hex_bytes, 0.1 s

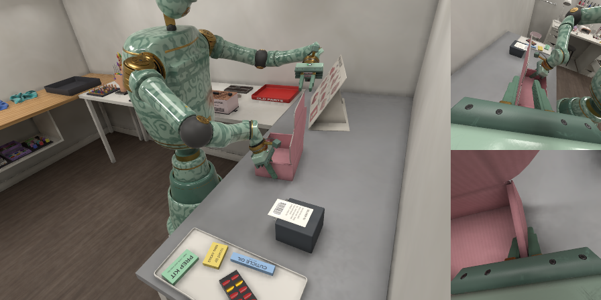R 114 652 837, 39 90 -18, -40 -1 -92, 9. L 278 389 1045, -35 44 -82, -92 -2 38, 28. Base. Camera 671, -7 52 85, 99 13 0

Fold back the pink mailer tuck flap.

800800800800800800FFF8057F58DE7F58087FCBDC800800800
